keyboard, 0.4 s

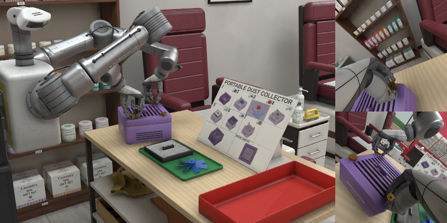R -158 536 1620, 0 100 -1, 86 0 52, 17, tips 16 33 134, 26 64 135, 6 67 135, -11 45 62. L -72 536 1833, 0 100 0, 76 0 -65, 24, tips 15 -30 135, 25 -69 135, 7 -71 135, -11 -43 71. Base. Camera 669, 0 31 95, 100 1 0

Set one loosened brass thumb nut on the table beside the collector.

R> r1 q16 x15 ring 0 1 0 L> f1 e16 x19 thumb 1 -7 -2 index 0 3 -1 middle 0 3 -1
